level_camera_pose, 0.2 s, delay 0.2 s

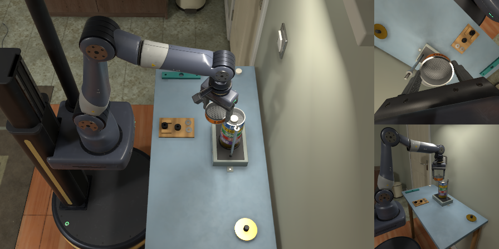R 106 1023 704, 0 100 -1, -80 1 61, 75. Base. Camera 1284, 1 84 54, 100 -1 0
R526756426500600499420501561075 B500500500

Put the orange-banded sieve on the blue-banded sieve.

R542758431501600500420500561066
